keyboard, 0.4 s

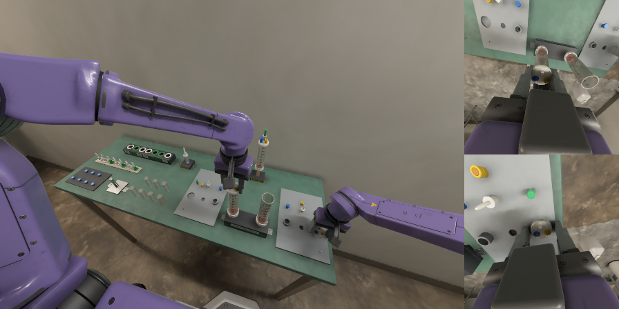R 337 619 236, 0 100 0, 96 0 -30, 53. L 5 401 288, 0 100 0, 96 0 -29, 41. Base. Camera 644, 0 68 73, 100 0 0

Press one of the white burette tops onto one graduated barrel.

L> x11
